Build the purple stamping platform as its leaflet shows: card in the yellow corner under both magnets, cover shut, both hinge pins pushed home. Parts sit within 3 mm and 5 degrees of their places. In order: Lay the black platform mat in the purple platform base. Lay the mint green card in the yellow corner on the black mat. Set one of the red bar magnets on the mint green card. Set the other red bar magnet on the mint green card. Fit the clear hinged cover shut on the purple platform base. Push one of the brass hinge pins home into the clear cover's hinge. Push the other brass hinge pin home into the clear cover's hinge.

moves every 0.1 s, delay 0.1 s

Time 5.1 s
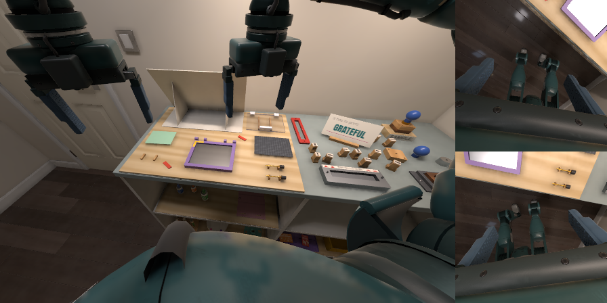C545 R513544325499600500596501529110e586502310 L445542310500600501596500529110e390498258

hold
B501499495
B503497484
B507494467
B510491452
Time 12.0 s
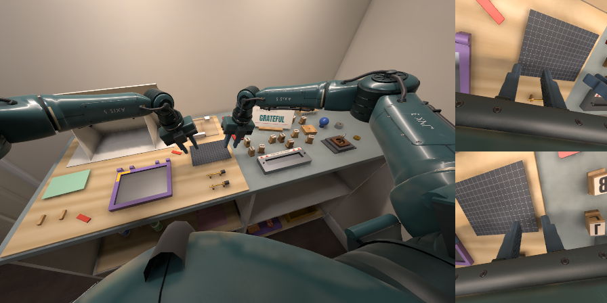C545 R499607363473596500592526528032e576536324 L465604353522596515592474530032e408533287

L500513500501502500500e500505500
hold
L500500500
hold
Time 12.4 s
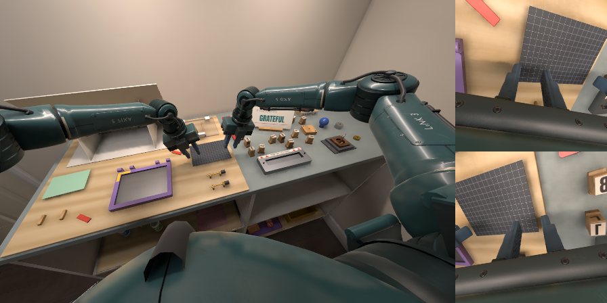C545 R499607363473596501592526528032e576536324 L465607353522596516593474528032e408534287

hold
hold
R495507500 L499507500500499500500
R491515499 L498514500
R492519498500499501500 L499518500
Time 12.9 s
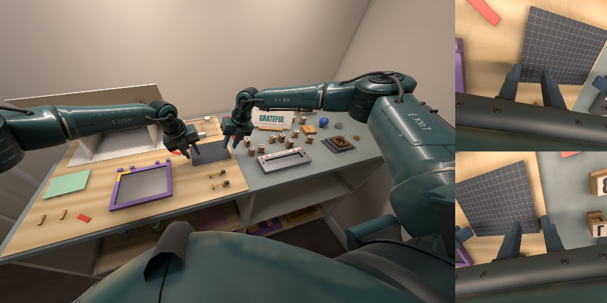C545 R497610363473596500592526528032e574537325 L464610353522596516592474529032e408536287

R495516499 L501515501
R496511499 L503509501
R496506499 L504504501
R495502499 L504501501
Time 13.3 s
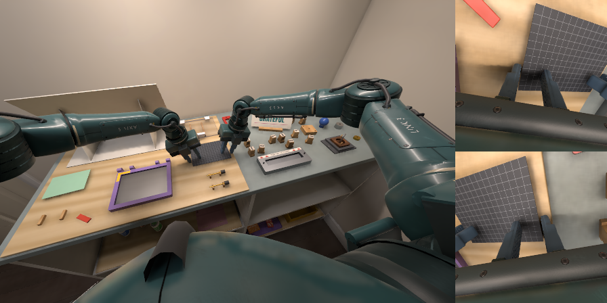C545 R495615362472596500592527529032e573540325 L465614353522596516592474528032e409538288

R496500499 L504500501
R496500499 L503500501
hold
hold
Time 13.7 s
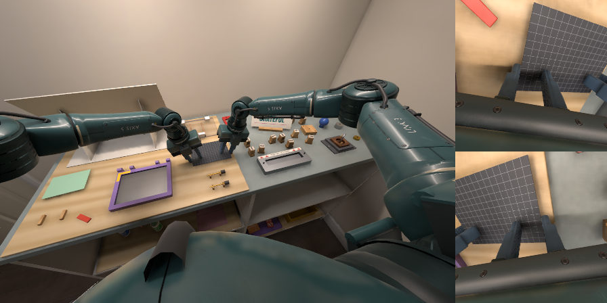C545 R495615362472596501592526529032e572540326 L466614353521596516592475529033e410538288

hold
R497490498 L503490501
R496482497 L502482500
R489479493 L495478495
R480482487499500500500 L487482488500500498500
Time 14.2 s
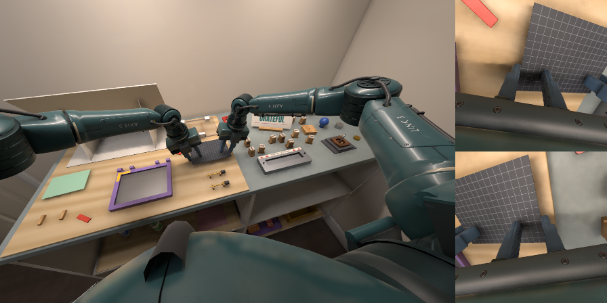C546 R494611362473596501592526529032e572537325 L465610353521596516592475529033e408535287

R471488480e483491504 L477489482499500498500
R465495475498500500500e476492505 L471495477498500498500
R462499473497500501500 L469498475498500498500
R462499473497500501500 L468499474498501498500
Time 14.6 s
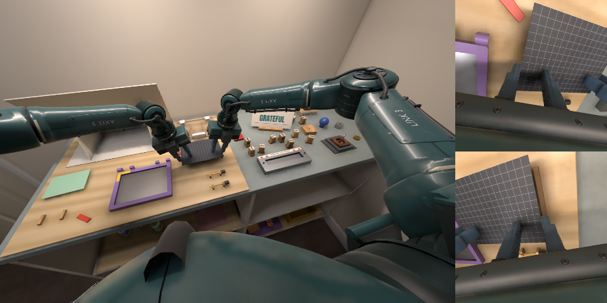C545 R483607354474597499593525528032e564534327 L454606345522597514592475529033e396532279

R462498473 L468499475498501498500e471496475
R462498473498500500500 L468499475498500498500
R462498473497500500500 L468499475497500498500
R461499473 L468499474
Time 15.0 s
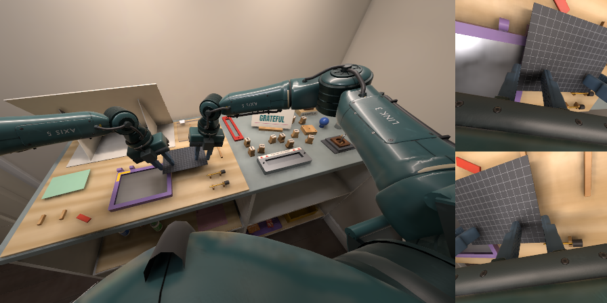C545 R469607343475597496593525527032e552534328 L440606334523597512592474530033e384531268

R462499473498500501500 L468499475498501499500
R462499473498500501500 L468499475498501499500
R462499473497500501500 L468499475498500498500
R462499473497500501500 L469499475498500498500e482499468
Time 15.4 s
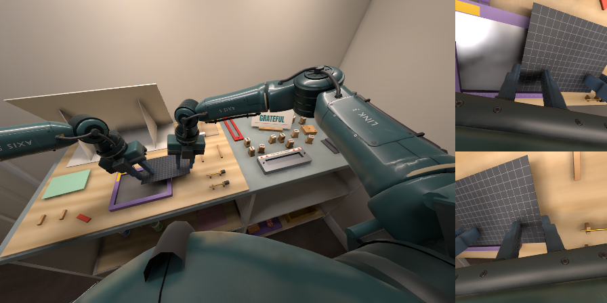C545 R455607333475597494593525526033e539535327 L425606324524597508592475530033e375532255

R464499474498500501500 L471499476498501498500
R468499477498500500500 L474499479498501498500
R476502484496500500500 L482502485496500498500
R484504490494500500500 L490505492494500497500
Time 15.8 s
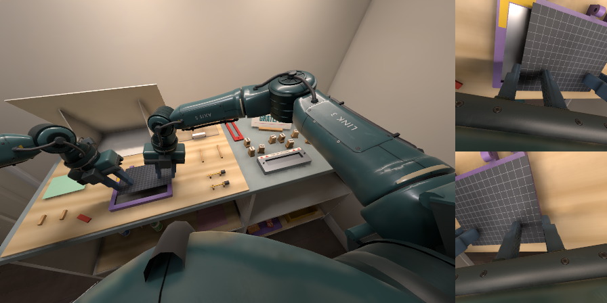C545 R442607323477597490594525525033e527537324 L413606314525597505592474531033e370532245

R491503495495500501500
L502501500
R497499498499500501500
hold
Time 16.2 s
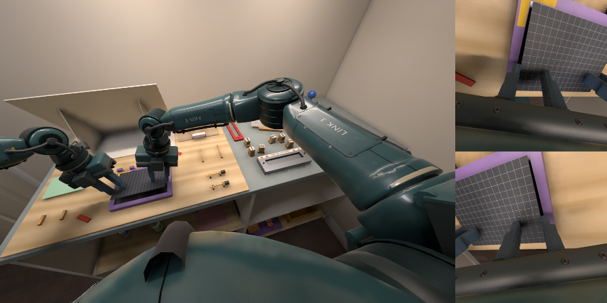C545 R440608322478596486594525524033e525539323 L410608313527596501591475532033e370533245

hold
R497502497500500501500 L503502500500501499500
R497504496501501501500 L503505499
R497505497 L503506500501501499500
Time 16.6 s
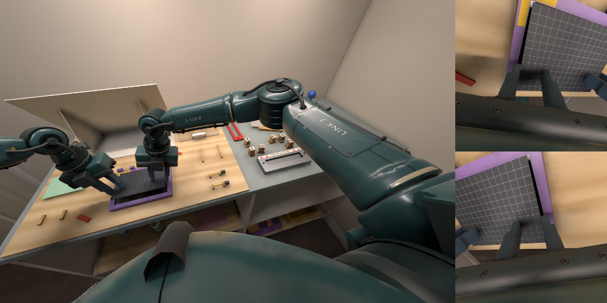C545 R440609321478597486594525523033e525539323 L410608313527596500591475532033e370534246

R497505498 L503505501
R497504499 L503504501
R497503499 L503503501
R497502499 L503502501
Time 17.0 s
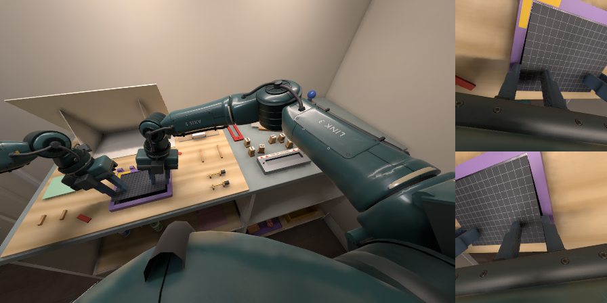C545 R440611321478597487594524523033e525540323 L410610313526596501592475531033e370534246

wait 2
R497499499
hold
R498499499500499502500
R499499500 L503499501
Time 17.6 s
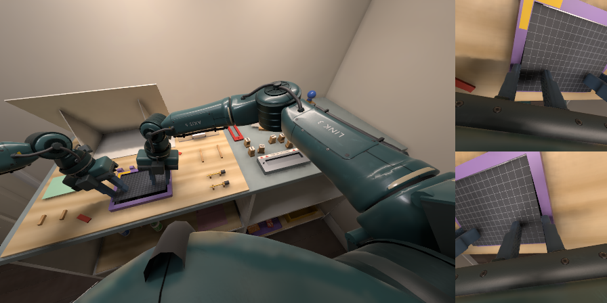C545 R440612321478597487594525523033e525540323 L410611313526596501592475531033e370534246

L502498500
R499499500 L501499500
R500499500 L500499500
R501499500 L499499500
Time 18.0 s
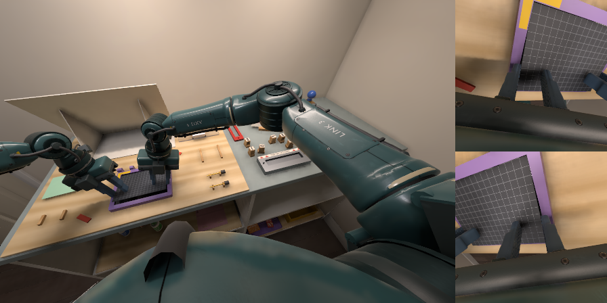C545 R440612321477596487594526524032e525540323 L410611313527596501591474531033e370535246

R502499501 L498499499500499500500
R503497501 L497498499
R504490501 L497491499
R504483501e505487501 L497483499e499496497
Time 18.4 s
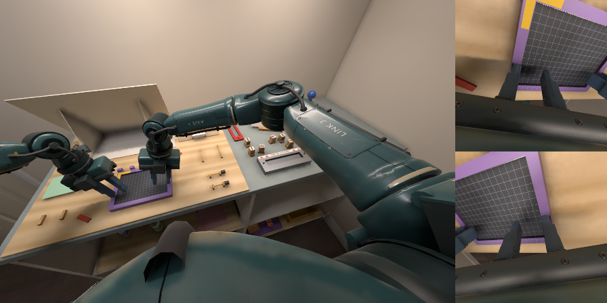C545 R441611322476596487594526524032e527539324 L409610313527596501591474532032e370534244

R504482501e504486501 L497481499e499492496
R503485501 L497484499e499491495
R501491500 L498491500
L500497500
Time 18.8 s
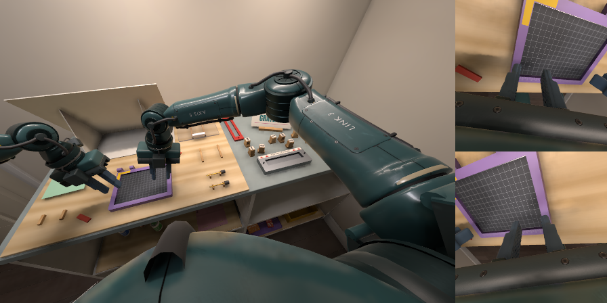C545 R442603322476596487594526524032e528534324 L408602312527596501591474532032e369531243

hold
L500500500
R502500502500500500540 L498500501500499500540
R509499509502500499540 L487501504499490502540
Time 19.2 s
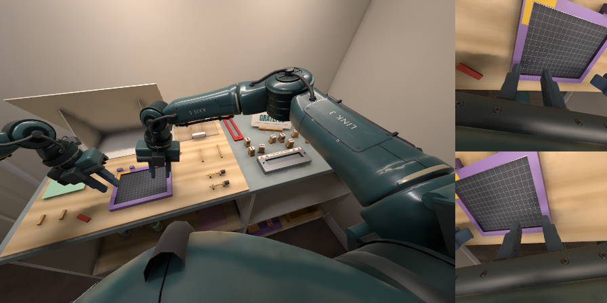C545 R442603322476596487594526524036e528534324 L408602312527596501591474532032e370531243

R519499519505500498540 L475502507499479504540
R529499529509500498535 L466503509498471505540
R536498535511500497500 L462503510498467505540
R539497539512501497500 L460503511498465506540
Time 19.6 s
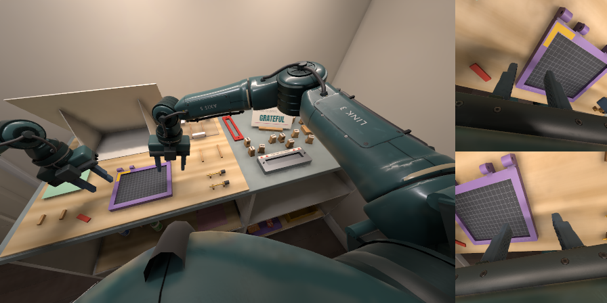C545 R453602333479598497594521526072e537531326 L395603316520598507574480564052e369531241

R540497540512501497500 L459503511497465506540
R540498540512500497500 L460504510496466505540e503495507
R540498540512500496500 L460504509496466505500
R540497539511501496500e525489499 L460503509496466504500
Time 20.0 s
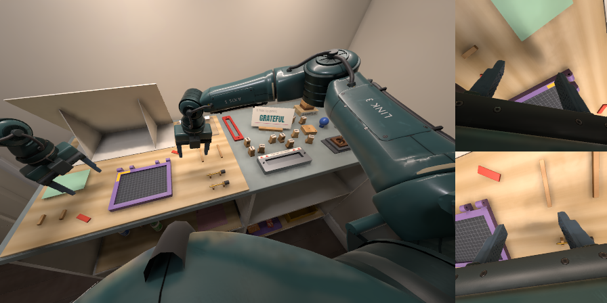C546 R469601350483597515595512529080e549527327 L378605320508599509534489593088e370530243

R539496539511501497500e525490498 L460503509495466503500
R538497538512500497500e524494498 L461503509494466503500
R536498535511500497500e521497498 L463503508494467503500
R528498527508500497500e515497498 L468502507496472502500
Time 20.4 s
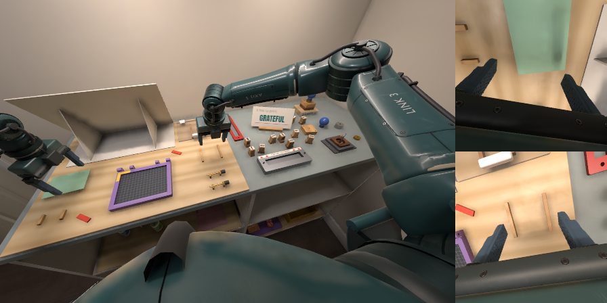C546 R485600366488594531596503529080e559524326 L362606323502600503486497599101e373530250

R519498519506500498500e510497498 L475502505497479502500
R509499510 L486501503498488501500
R503499503
hold
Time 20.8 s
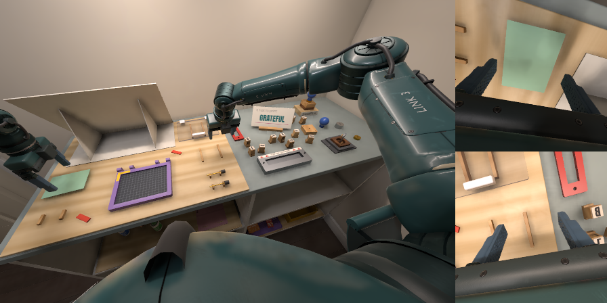C546 R490600371489593536596500529080e562523326 L355606325500600500466500594101e375532255

hold
hold
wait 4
R499501500 L501507499
L501514497501499500500
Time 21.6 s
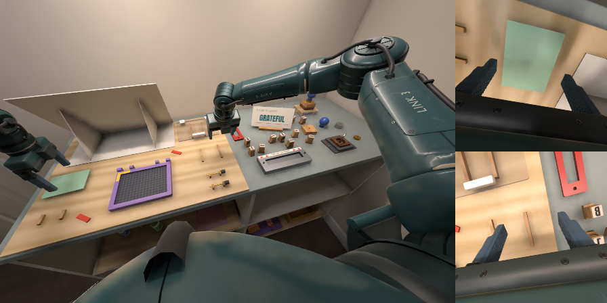C545 R490600371489593536596500529080e562523326 L355607325500600500466500594101e375532255

L501517497
L501514498
L501512500
L500510500
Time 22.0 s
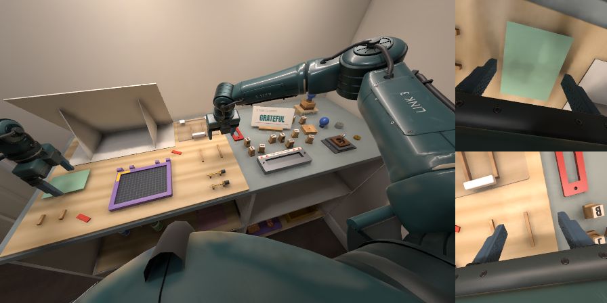C545 R490600371489593536596500529080e562523326 L356613324500600501465499594101e374535254

L500506500
hold
hold
L500500500500500500488
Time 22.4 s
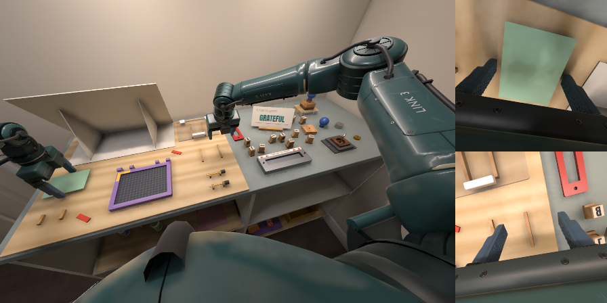C545 R490600371489593536596500529080e562523326 L356615324500600501465499594101e374536255

hold
hold
hold
L500498500
L500489500
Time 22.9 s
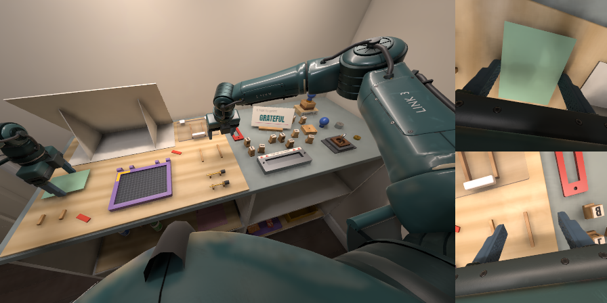C545 R490600371489593536596500529080e562523326 L356615324500600501465499594090e374535255

L503480500
L517480501
L533486501501501500500
L544494501
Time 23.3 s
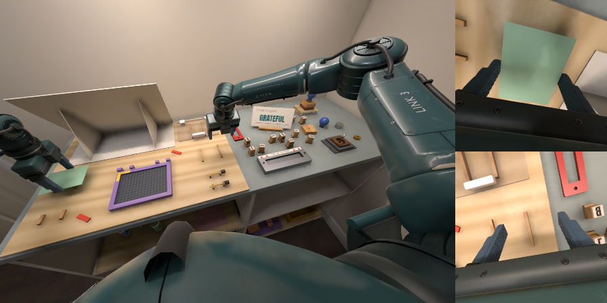C545 R490600371489593536596500529080e562523326 L363607324500600501466499594090e373531252

L548498500501501500500e500490498
L550501501501502501500e503490503
L551501501501502501500e504492505
L551501500501502500500e505493507
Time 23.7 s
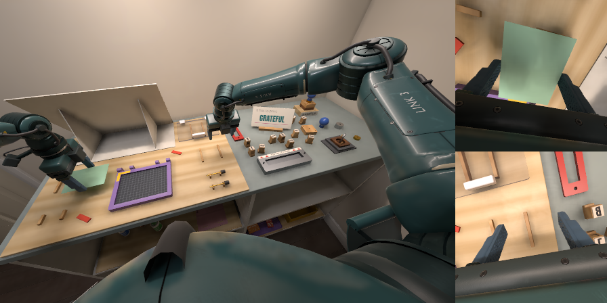C545 R490600371489593536596500529080e562523326 L383607324498600503468497595090e374527253

R500499500 L551500501502501500500
L551501501501501500500
L550501501501502500500
L548501501501502500500
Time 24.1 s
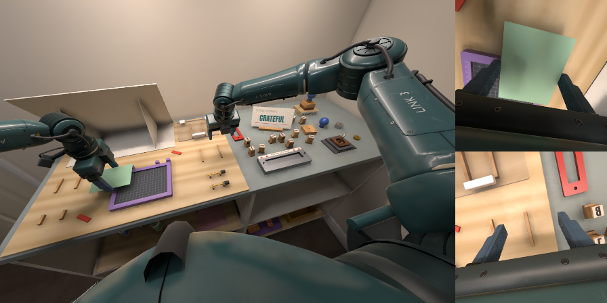C545 R490600371489593536596500529080e562523326 L404608325498600505470495595090e378525258

L543502500501501500500
L531505500501501500500
L518509500e507499509
L508507500
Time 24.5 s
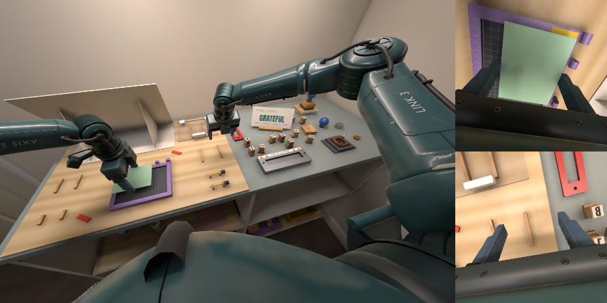C545 R490600371489593536596500529080e562523326 L418610325497600507471493596090e382525264

hold
L500500500
hold
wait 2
L499503500
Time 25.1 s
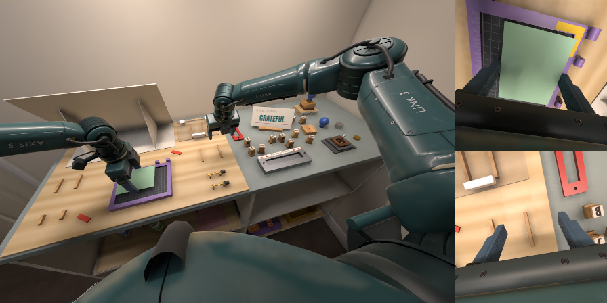C545 R490600371489593536596500529080e562523326 L419610325498600507471493596090e382525264

L499506501500499500500
L499506501
L500504500
L500503500
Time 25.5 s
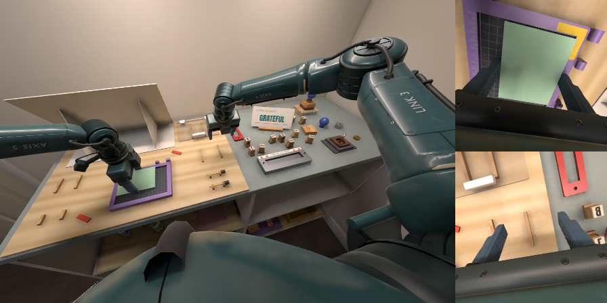C546 R490600371489593536596500529080e562523326 L418613325498600507470493595090e382526265

hold
hold
hold
L500499500500500500506
hold
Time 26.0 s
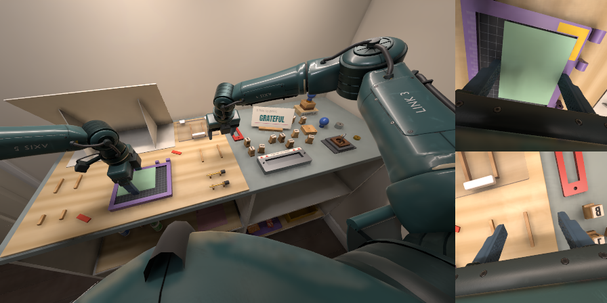C545 R490600371489593536596500529080e562523326 L418613326498600507471493595091e382526265

hold
hold
L500494500
L500483501
L506479510500493499500
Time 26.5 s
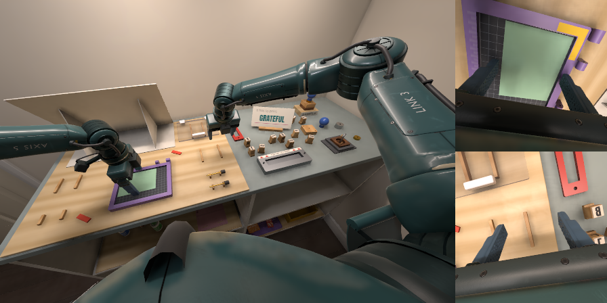C546 R490600371489593536596500529080e562523326 L418611325498600506471493595096e382525264

L516484524499482499500
L524493537498474499500
L528500542498470499500
L529502544499468499500
